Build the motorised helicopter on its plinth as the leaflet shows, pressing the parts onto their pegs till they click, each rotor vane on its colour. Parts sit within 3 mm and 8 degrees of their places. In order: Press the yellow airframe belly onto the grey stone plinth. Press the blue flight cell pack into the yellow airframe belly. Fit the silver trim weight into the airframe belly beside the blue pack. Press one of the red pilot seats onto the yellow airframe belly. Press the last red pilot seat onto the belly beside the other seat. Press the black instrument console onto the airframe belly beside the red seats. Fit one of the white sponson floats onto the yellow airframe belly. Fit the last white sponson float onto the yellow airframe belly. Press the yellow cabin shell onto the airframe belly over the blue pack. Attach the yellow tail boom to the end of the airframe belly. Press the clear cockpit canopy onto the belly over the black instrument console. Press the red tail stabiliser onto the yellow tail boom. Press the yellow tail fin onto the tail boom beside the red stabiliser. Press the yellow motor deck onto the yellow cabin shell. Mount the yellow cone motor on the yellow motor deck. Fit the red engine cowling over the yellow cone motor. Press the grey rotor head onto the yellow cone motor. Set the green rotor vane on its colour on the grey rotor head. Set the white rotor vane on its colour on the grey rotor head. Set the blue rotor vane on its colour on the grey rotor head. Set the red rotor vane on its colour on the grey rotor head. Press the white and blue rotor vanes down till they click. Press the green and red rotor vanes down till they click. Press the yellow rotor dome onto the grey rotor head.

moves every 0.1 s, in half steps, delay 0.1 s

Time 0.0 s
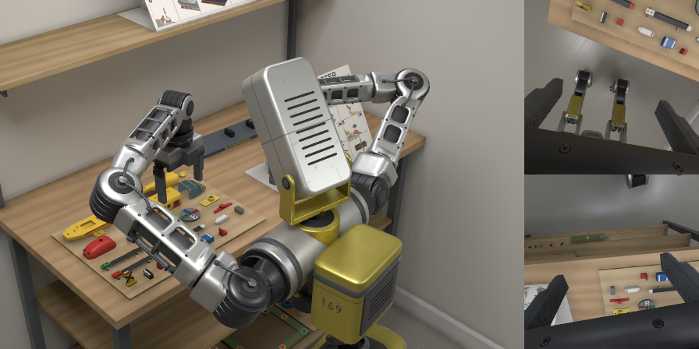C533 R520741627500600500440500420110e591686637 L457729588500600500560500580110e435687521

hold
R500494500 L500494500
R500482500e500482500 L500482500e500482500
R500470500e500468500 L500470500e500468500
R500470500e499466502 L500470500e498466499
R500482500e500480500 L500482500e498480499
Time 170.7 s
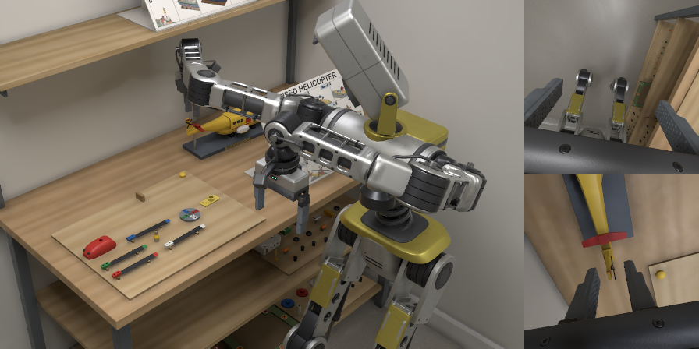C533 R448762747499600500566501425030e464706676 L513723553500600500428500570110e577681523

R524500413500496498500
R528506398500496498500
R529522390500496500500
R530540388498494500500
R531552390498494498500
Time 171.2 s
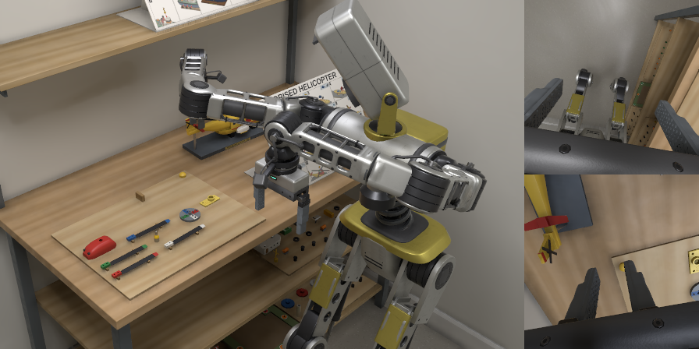C533 R455764720499600501569501428030e462703645 L513723553500600500428500570110e577681523

R531554390500496498500
R530554388500496498500e530520396
R531552390500494498500e538524397
R527552404e539522415
R521554420498496498500e536516433
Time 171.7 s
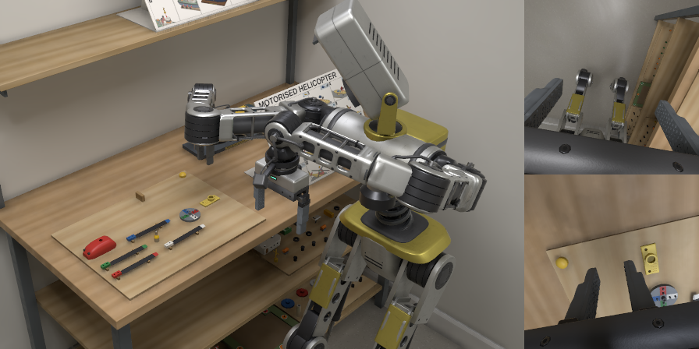C533 R463777694499600500572501431030e468707623 L513723553500600500428500570110e577681523

R517556441
R511556458500498500500
R506538477
hold
hold
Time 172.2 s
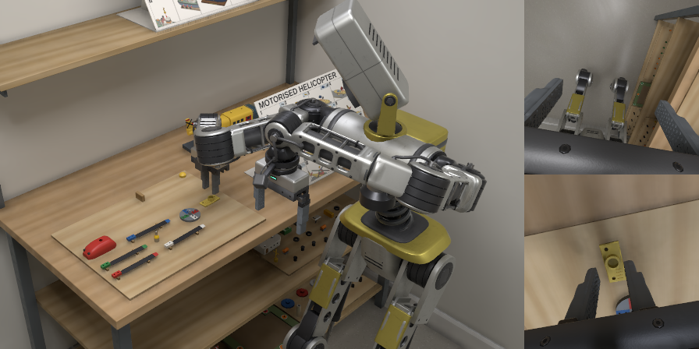C533 R467791679500600501574501432030e475713611 L513723553500600500428500570110e577681523

hold
hold
R500518500
R500536500
R500538500
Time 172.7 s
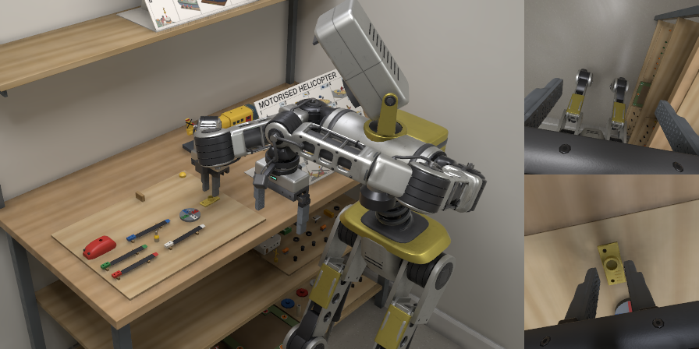C533 R467794679500600500574500433030e474715611 L513723553500600500428500570110e577681523

R500526500
R500512500
hold
R500500500
hold
R500500500500500500470
hold
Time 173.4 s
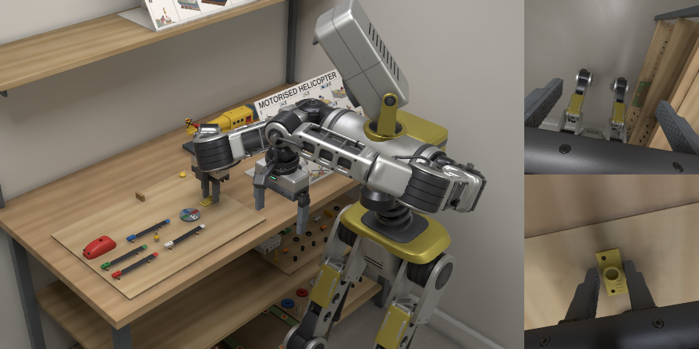C533 R467798679500600500574500432030e474717612 L513723553500600500428500570110e577681523

hold
hold
R500498500
R500488500
R500476502
R495464519
